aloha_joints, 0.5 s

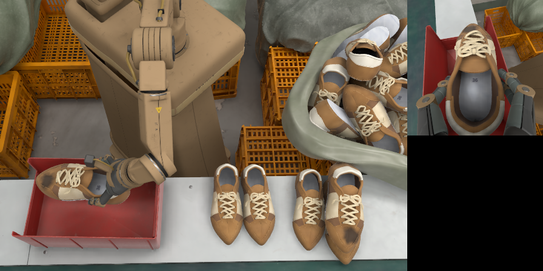R joints 44 59 74 155 -78 59, 210 -358 976, -55 -39 -74, -57 82 0, 70, tips 0 -42 122, 10 42 123, -10 42 123. Torso joints 530. Camera 600 -426 1879, -30 32 -90, 72 70 0
[0.776, 1.022, 1.292, 2.712, -1.355, 1.036, 0.66, 0.000, -0.042, 0.122, 0.010, 0.042, 0.123, -0.010, 0.042, 0.123, 0.530]

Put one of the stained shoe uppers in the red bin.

[0.797, 1.383, 1.009, 2.696, -1.330, 1.113, 0.52, 0.000, -0.019, 0.120, 0.010, 0.021, 0.121, -0.010, 0.021, 0.121, 0.531]
